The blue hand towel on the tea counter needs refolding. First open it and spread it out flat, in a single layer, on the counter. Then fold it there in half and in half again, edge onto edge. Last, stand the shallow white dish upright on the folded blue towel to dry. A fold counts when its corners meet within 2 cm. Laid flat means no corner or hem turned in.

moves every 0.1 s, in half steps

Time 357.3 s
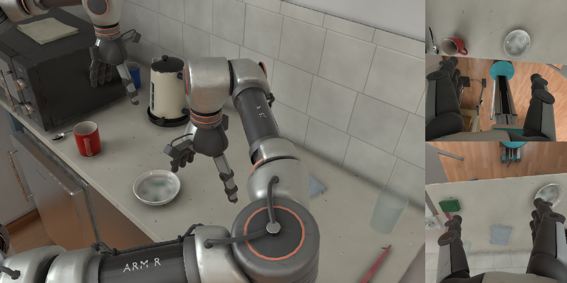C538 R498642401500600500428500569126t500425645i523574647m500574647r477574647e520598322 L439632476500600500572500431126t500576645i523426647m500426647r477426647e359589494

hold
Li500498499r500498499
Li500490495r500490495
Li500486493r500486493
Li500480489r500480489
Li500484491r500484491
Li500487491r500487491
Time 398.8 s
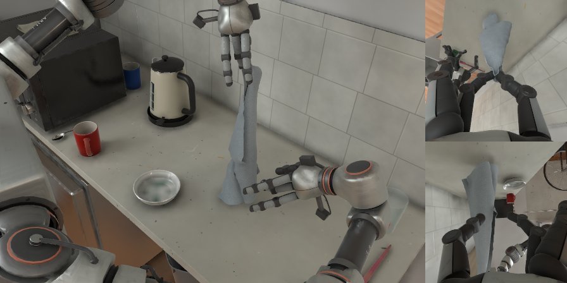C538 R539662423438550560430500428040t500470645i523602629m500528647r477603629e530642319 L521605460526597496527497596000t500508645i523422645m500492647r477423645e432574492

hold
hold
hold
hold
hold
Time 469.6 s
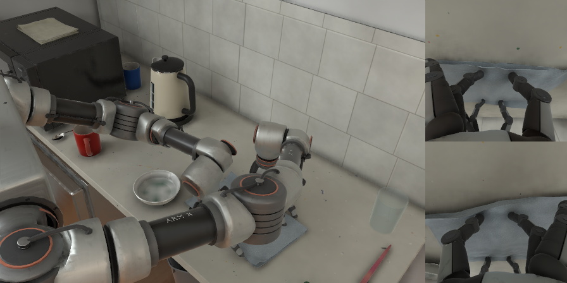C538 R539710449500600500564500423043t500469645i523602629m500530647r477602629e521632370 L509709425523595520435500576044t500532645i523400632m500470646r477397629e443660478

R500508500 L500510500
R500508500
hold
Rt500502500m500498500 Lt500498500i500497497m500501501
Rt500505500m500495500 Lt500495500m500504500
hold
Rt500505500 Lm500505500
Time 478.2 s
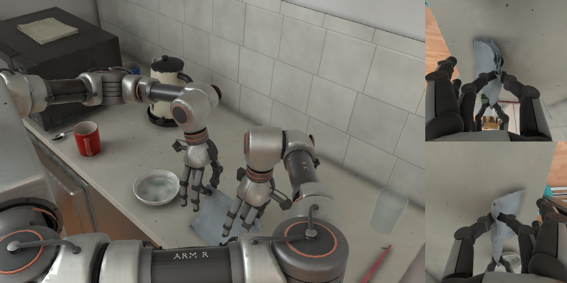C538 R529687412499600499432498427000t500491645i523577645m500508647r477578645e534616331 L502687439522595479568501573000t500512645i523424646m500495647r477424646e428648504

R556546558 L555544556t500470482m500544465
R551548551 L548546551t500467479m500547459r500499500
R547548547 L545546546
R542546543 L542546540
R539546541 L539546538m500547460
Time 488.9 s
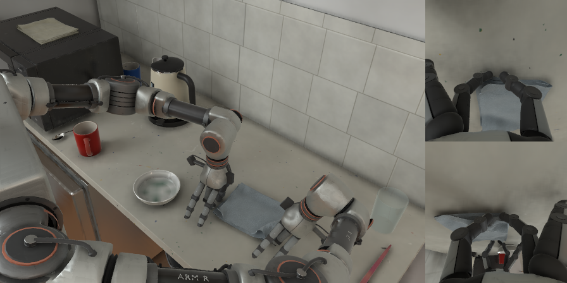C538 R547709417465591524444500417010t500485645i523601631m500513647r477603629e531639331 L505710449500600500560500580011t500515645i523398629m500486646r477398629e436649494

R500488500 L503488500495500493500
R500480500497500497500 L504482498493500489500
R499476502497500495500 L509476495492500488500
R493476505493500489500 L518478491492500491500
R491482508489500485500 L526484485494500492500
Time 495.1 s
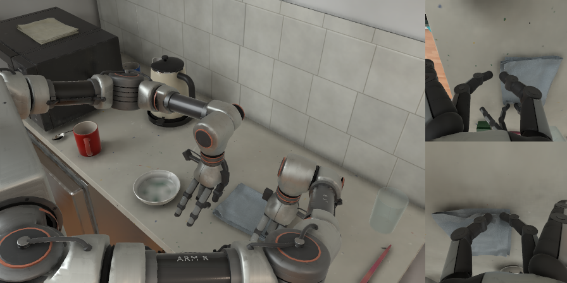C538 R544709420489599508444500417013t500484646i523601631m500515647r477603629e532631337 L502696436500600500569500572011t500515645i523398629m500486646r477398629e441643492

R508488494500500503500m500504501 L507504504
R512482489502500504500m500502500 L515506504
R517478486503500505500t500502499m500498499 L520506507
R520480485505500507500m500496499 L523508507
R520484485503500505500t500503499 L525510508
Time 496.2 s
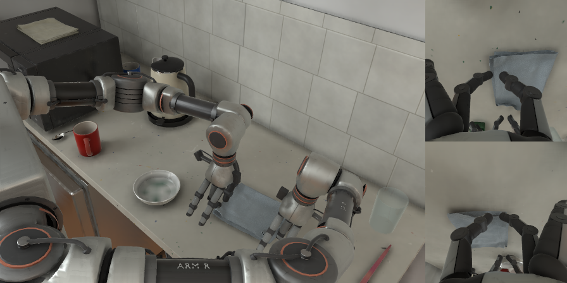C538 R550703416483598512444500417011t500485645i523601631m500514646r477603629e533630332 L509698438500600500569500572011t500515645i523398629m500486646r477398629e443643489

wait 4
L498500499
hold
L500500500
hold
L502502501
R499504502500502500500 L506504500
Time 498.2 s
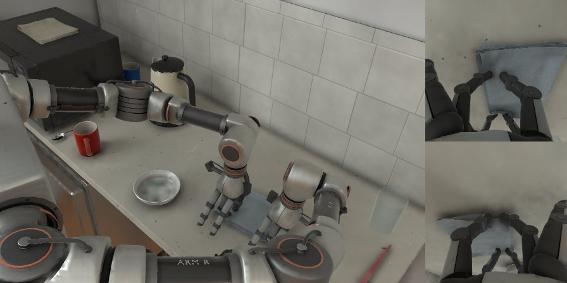C538 R545710419486598511437500422011t500485645i523601631m500514646r477603629e532632335 L517708438499600500569501572011t500515645i523398629m500486646r477398629e446646482

L497506500
L495502503
L488500505
L482502509
L480502512
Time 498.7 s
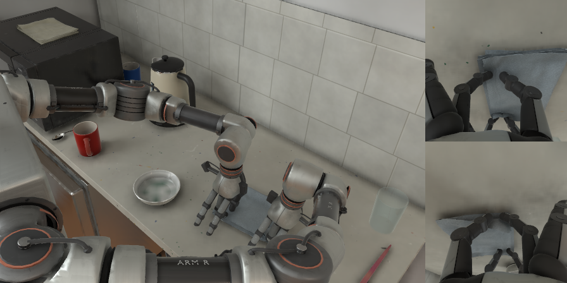C538 R545710419486598511437500422010t500485644i523601631m500514646r477603629e532632335 L514709439500600500569500572011t500515645i523398629m500486646r477398629e444647485

R500506500t500499501m500500501 L478500510
L481500510500500500500
L486500507
L495502503
L499506502
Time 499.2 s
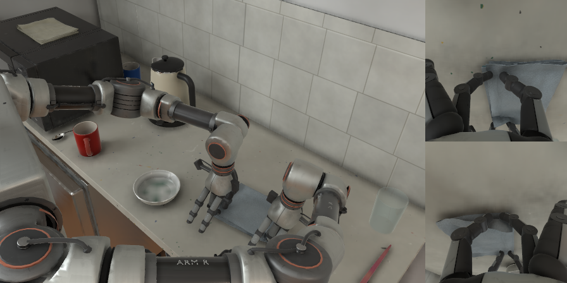C538 R545710419486598511437500422010t500485645i523601631m500513647r477603629e532632335 L509709441500600500569500572011t500515645i523398629m500487646r477398629e441648489

Rt500498501 L500506503
L498504506
L496504507m500499501
L498504509
L498504509t500500501
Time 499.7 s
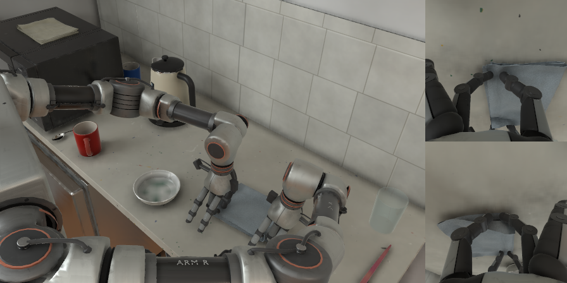C538 R545710419486598511437500422010t500485645i523601631m500513647r477603629e532632335 L509710442500600500569500572010t500515645i523398629m500487646r477398629e440648490

Rm500501500 L496504507
L496504507t500501501m500498502
hold
hold
hold
R500500500 Lm500497501
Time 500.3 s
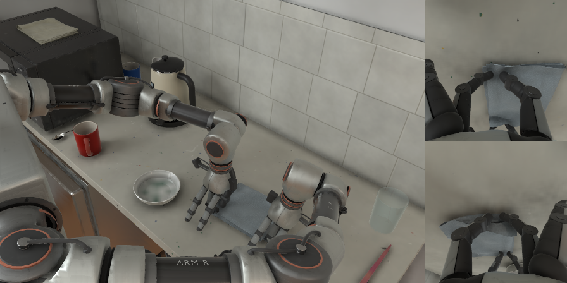C538 R545710419486598511437500422011t500485645i523601631m500514647r477603629e532632335 L508709443500600500569500572010t500515645i523398629m500488647r477398629e440648491

R498490499
R497476500502500504500t500498501 Lt500501500
R493464502505500507500t500500499 Lm500497501
R484460507506500508500t500501499
R473464514506500508500
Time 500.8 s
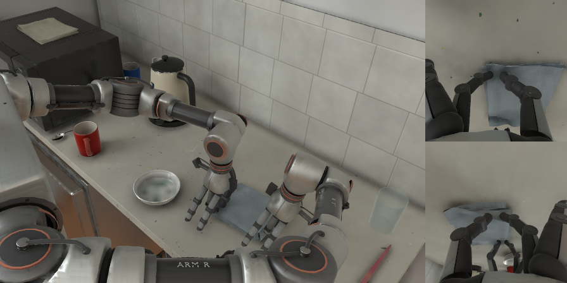C538 R543703419483597514437500422012t500484645i523601631m500514647r477603629e533629333 L508709443500600500569500572010t500515645i523398629m500487646r477398629e440648491

R464478522505500507500
R458496525503500505500
R462516523 Lm500496502
R470530517
R486536507502500501500 Lt500501500
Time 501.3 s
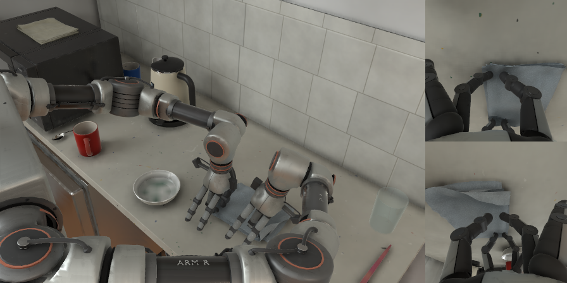C538 R532704425479596517437500422011t500485645i523601631m500514647r477603629e532631335 L508709444500600500569500572010t500515645i523398629m500487647r477398629e440648491

R500534497
R513524488
R522516480
R526510478
R529504478
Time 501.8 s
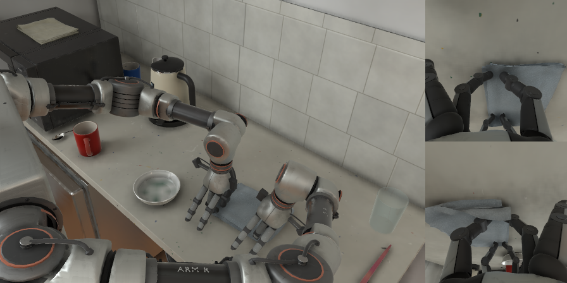C538 R537709421478596517437500422011t500485645i523601631m500514647r477603629e532634332 L508709443500600500569500572010t500515645i523398629m500487647r477398629e440648491

R528502479
R524502481
R517502486m500499500
R512502492 Lm500495501
R505506497
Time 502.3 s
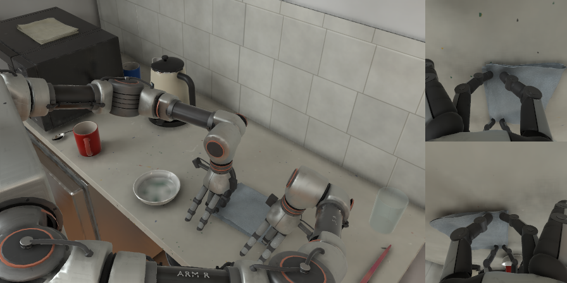C538 R542709417478596518437500422011t500485645i523601631m500514647r477603629e532635329 L508709443500600500569500572011t500515645i523398629m500487647r477398629e440648491

R503510500
hold
Rt500500501
Lm500496502
hold
Rt500499501
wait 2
Lm500495502
Rm500501500
R500506500t500498501
R500502500
R500496506 Lt500500501
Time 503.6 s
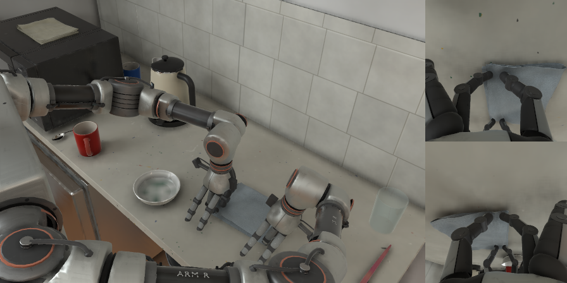C538 R542710417479596518437500422011t500485645i523601631m500514647r477603629e532635329 L508709443500600500569500572011t500515645i523398629m500487646r477398629e440648491

R501490514498500499500
R505486525497500497500t500499500
R506486539497500497500t500500499
R510492550495500496500
R513498556497500495500 Lt500501500
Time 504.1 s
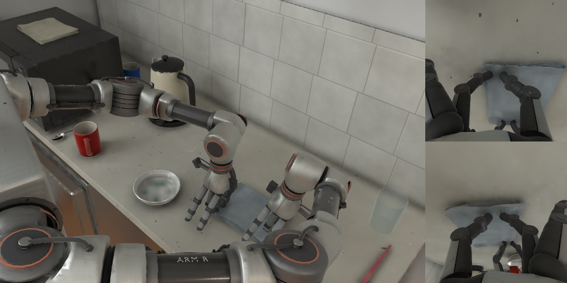C538 R544707427481597515437499422012t500484645i523601631m500514647r477603629e531633339 L508709444500600500569500572011t500515645i523398629m500486646r477398629e440648491

R517502554497500495500
R522506545 Lm500496503
R529510534498500496500
R532512521
R532510514 Lt500501500m500495502
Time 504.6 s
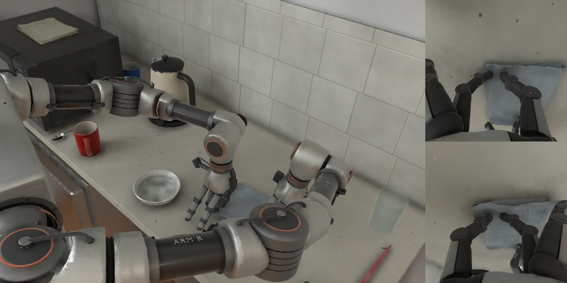C538 R551709436484598513437499422012t500484645i523601631m500514647r477603629e528634354 L508709443500600500569500572010t500515645i523398629m500487647r477398629e440648491

R529508509
R525506505
R517504501m500499500 Lm500495501
R510504501 L500502503
R504508501 L502496501
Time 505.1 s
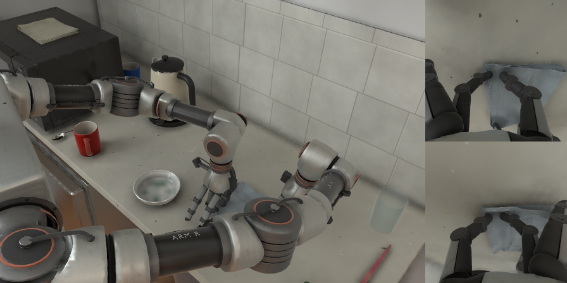C538 R556710437484598513437500422012t500485644i523601631m500514647r477603629e526636359 L508709444500600500569500572012t500515645i523398629m500486647r477398629e440648491

R503508500 L498492499
R503508500t500500501 L495494496
Rm500499500 L492500491497500503500m500502499
Rm500499500 L486502483496500505500m500504499
Rt500499501 L484502479496500505500
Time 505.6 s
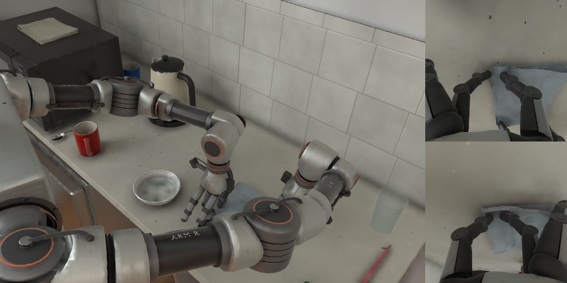C538 R556710437484598513437500422010t500486645i523601631m500514646r477603629e526636359 L506708441498600498569502572014t500516645i523398629m500484647r477398629e440648491

L482500477496500505500t500499500
Rt500498501 L483500480496500505500m500501499
L488502487496500505500
L492504494
Rt500497501 L497508497t500497499
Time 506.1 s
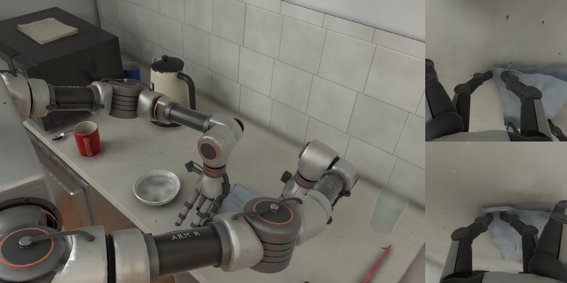C538 R556710438484598513437500422010t500486645i523601630m500514647r477603629e526636359 L502708437495600495569507572013t500517646i523398629m500486646r477398629e439650491

Rm500498500 L500512500t500496498
L500512500
L500512503t500496498
Rt500497501 L500510506t500496498
L501510508499500502500t500498499
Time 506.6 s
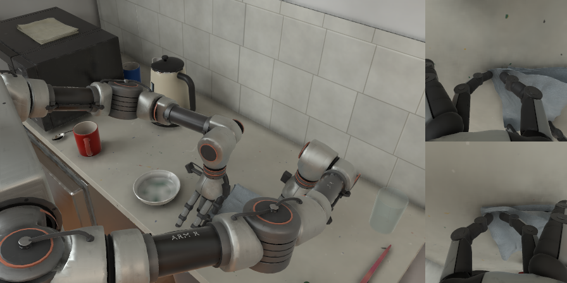C538 R556710437484598513437500422010t500486645i523601630m500513647r477603629e526636359 L502709437496600495569506572011t500515644i523398629m500486646r477398629e439650490

Rt500496501 L499508510t500496499i500501501m500506498r500501501
L499508510t500493498i500505504m500512495r500505505
L501508511t500490496i500506505m500518492r500506505
Lt500491497i500506505m500513494r500506505
L500506506t500504502i500496497m500491504r500496497
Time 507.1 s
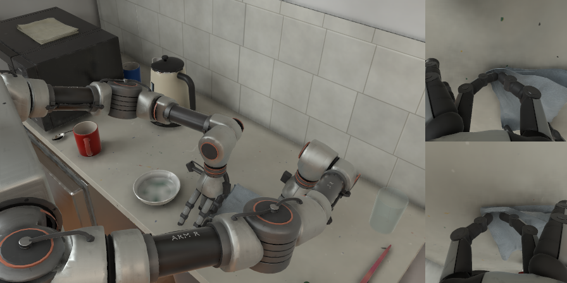C538 R556710437484598513437500422011t500485645i523601630m500513647r477603629e526636359 L502710439496600495569507572000t500511643i523403634m500497642r477405636e438650491

Lt500505503r500495496
Rt500496502 Lt500506503m500490504
Lr500496496
Lt500505503r500496497
Rm500499500 Lt500505502
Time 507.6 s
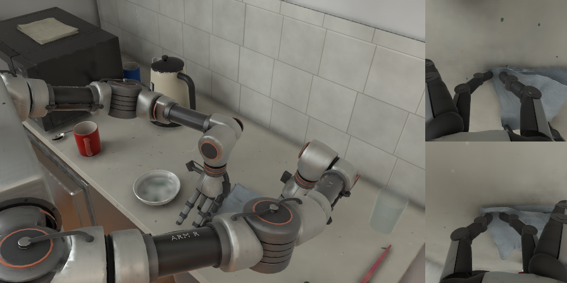C538 R556710437484598513437500422010t500485645i523601630m500513647r477603629e526636359 L502709439496600495569507572010t500514645i523397629m500487646r477400631e438650491

L499506504t500505502r500496496
L499504504r500498498
L502500504
L502498504
L502498501
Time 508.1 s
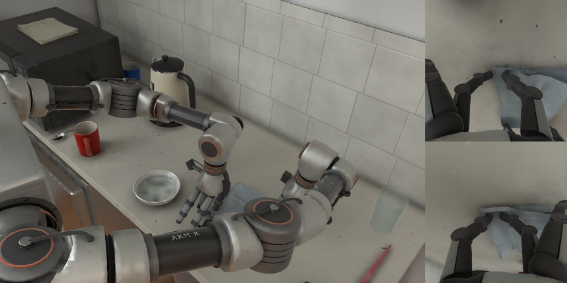C538 R556710437484598513437500422010t500485645i523601630m500513647r477603629e526636359 L502709439495600495569507572015t500519646i523397629m500487646r477397629e438650492

L503498503500500500500t500499500
L506500508501500498500t500497499
Rm500500499 L509502511t500496499
L512502513504500498500t500495498
L514502517505500497500
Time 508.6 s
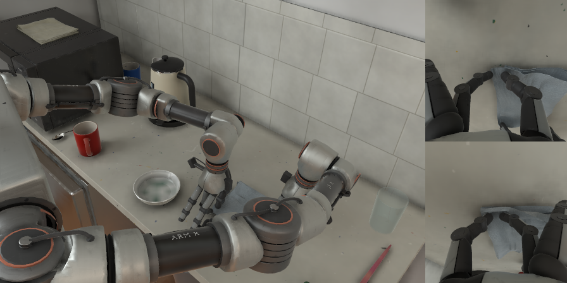C538 R556710437484598513437500422010t500485645i523601630m500513646r477603629e526636359 L504708442497600497570504572013t500517646i523397629m500487646r477397629e439649492

L514502517504500495500t500496498
Rm500500501 L514500514503498497500t500496499
L512500513503498497500
L509500508
L506502505t500499500
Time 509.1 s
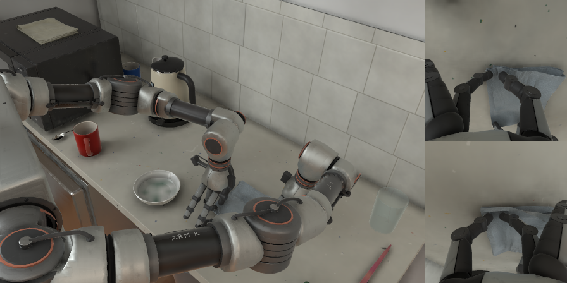C538 R556710437484598513437500422010t500485645i523601630m500513647r477603629e526636359 L507708445500600499569501572009t500514645i523397629m500487646r477397629e439648492

Lt500501500
hold
Lt500502500
Rt500495501
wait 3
Rt500496502 L503502503
hold
hold
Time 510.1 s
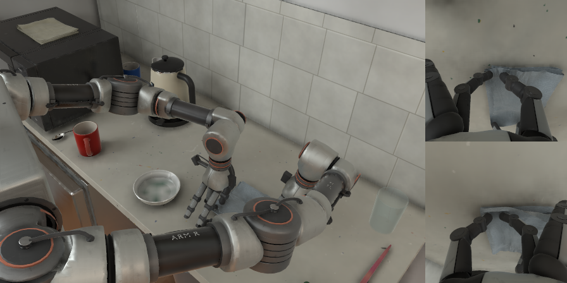C538 R556710437484598513437500422011t500484645i523601630m500513647r477603629e526636359 L507708445500600499569501572011t500515645i523397629m500487646r477397629e439648492

hold
L503494500t500501500m500498500
Rt500497501 L503486503
R500508500 L505484504
L505486504
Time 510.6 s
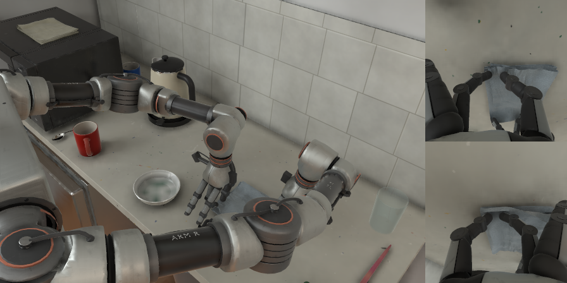C538 R556710437484598513437500422011t500484645i523601630m500513647r477603629e526636359 L508705446500600499569500572013t500516645i523397629m500485646r477397629e439646493

hold
hold
Rm500501500
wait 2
R500504500m500501501 L501498498
R500500500 L500496497
R500492500 L500492497
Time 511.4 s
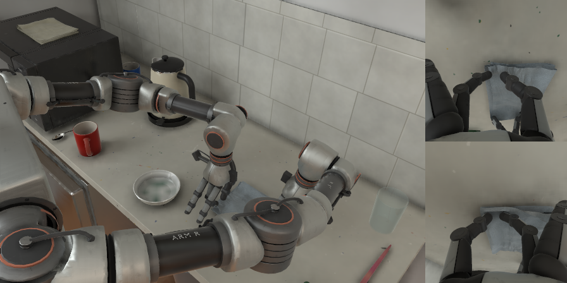C538 R556710437484598513437500422012t500484645i523602630m500514647r477603629e526636359 L508704445500600499569501572014t500516645i523397629m500485646r477397629e439645493

R498482499t500498501 L497488495
R495472496t500501500 L493484489
R494466492t500502499m500500499 L490482484
R490462484m500499499 L487480478
R485462480t500502499 L485480472
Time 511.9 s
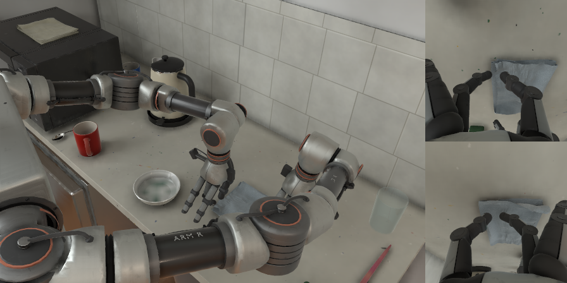C538 R555702436484598513437500422012t500484645i523602630m500514647r477603629e528631354 L506700442500600499569500572014t500516645i523397629m500485646r477397629e440644493

R487466478 L485482472
R488470480 L485486474
R489478485 L489490483
R494486492 L493494489
R497494497
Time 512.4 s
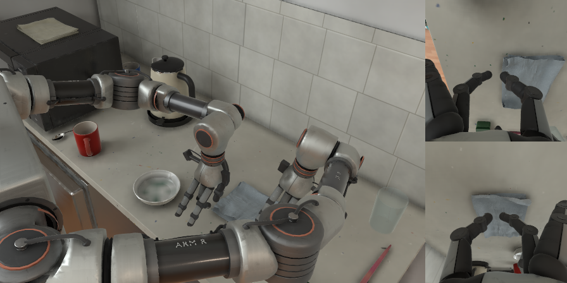C538 R552695431484598513437500422011t500484645i523602630m500513646r477603629e531627347 L502696436500600500569500572014t500516645i523397629m500485646r477397629e441643492

hold
L500500500
hold
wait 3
L498498499
hold
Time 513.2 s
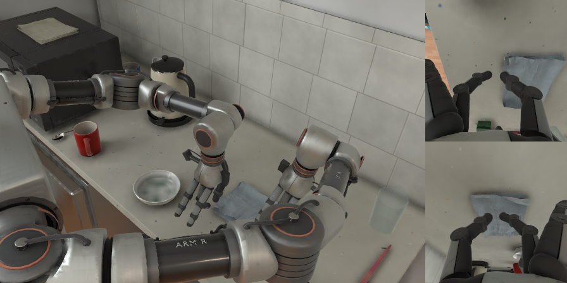C538 R551694431484598513437500422011t500484645i523602630m500513646r477603629e531627346 L502696435500600499569501572014t500516645i523397629m500485646r477397629e441643492

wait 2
Lt500505502m500496502
Lt500527505m500474505
Lt500558498m500442499
Lt500575484i500500499m500424484
Lt500565478m500441482
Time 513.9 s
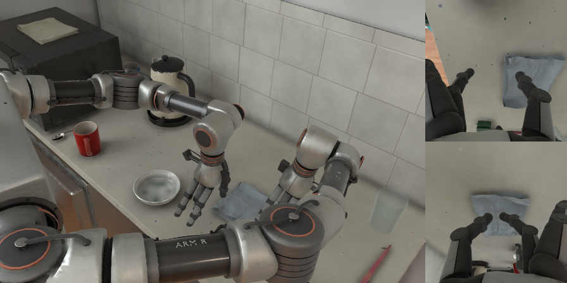C538 R551694431484598513437500422011t500484645i523602630m500513646r477603629e531627346 L502696436500600499569501572079t500547649i523397629m500450651r477397629e441643492

Lt500543478i500499499m500465483
Lt500522485i500496496m500482488
hold
Lt500506494i500496496
Lt500502498i500505503m500504503r500506505
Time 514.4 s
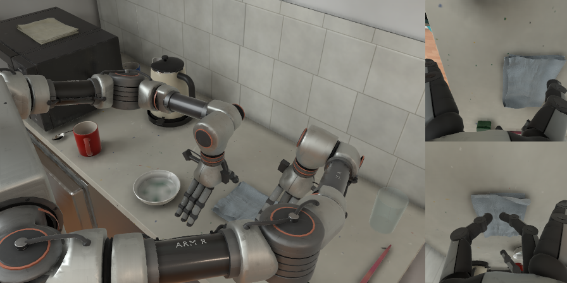C538 R551694431484598513437500422011t500484645i523602630m500513646r477603629e531627346 L502696436500600499569501572126t500599628i523399630m500398630r477397629e441643492

R494502498502500501500 L495498503t500491507i500512506m500513507r500513508
R485504496502500504500 L488496508m500511507
R471510494503500505500 L478490513501498498500m500508504r500509504
R455516491506500508500 L468484520i500502499
R448520487509500511500e505516463 L454482530500496500500
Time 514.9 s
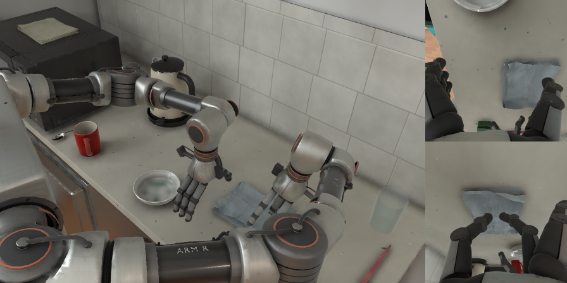C538 R545696429480597516437500423011t500484645i523602630m500513646r477603629e532629342 L497694439501600500568500573126t500591634i523411637m500410637r477411637e438642496

R445526488510500513500e502520463 L443480533499494502500
R452530486510500513500 L438480537500494503500e454504542
R463534488509500511500 L437484538500494503500e450506541
R479532488508498509500 L437490538499494502500e446500543
R493528486505498507500 L437494538502494501500
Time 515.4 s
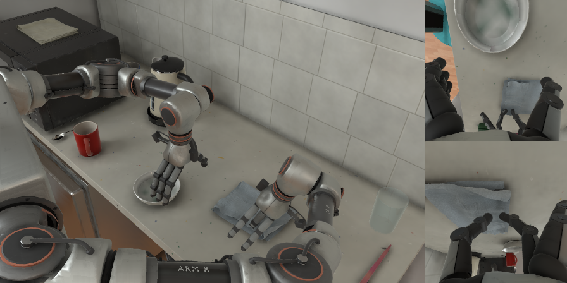C538 R534704426471593523437500422011t500484645i523602630m500513646r477603629e532635333 L482689447500600500565500576126t500591635i523411637m500411637r477411637e424642509

R504522485503500505500 L444496536502494501500
R514516483 L450500531499494502500
R518512481 L454504527499496502500
R521510481 L459506523500496503500
R523506482 L466506521502496501500
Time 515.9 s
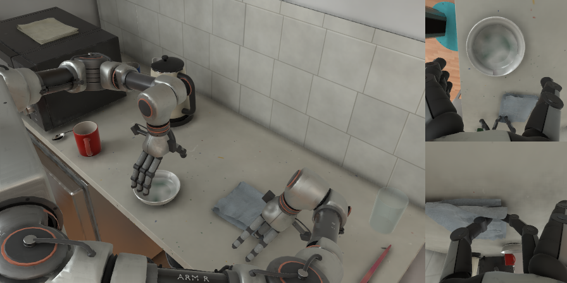C538 R537709421468591525437500422011t500484645i523602630m500513646r477603629e531638329 L466689457500600500560500580126t500590635i523411637m500411637r477411637e410642517

R521504484 L473504517
R516502487 L480504512499498502500
R511502491 L485504508
R507504495
R501506498 L499500502
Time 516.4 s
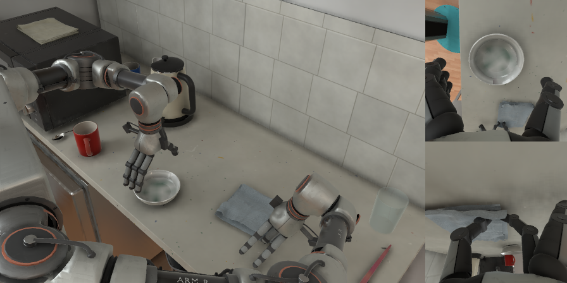C538 R541710418468591525437500422011t500484645i523602630m500513646r477603629e531639327 L461690460500600499559501581126t500590635i523411637m500411637r477411637e404643520

R500508500
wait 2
Rm500501501
hold
Rt500500501
L503502500
hold
L502500501
hold
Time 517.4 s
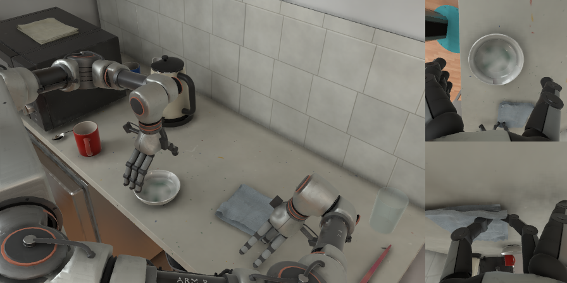C538 R541710418468591526437500422010t500485645i523602630m500513647r477603629e531639328 L461690460500600499559501581126t500590635i523411637m500411637r477411637e404643520

hold
L502506501
L503514500
L501526498
L500538500
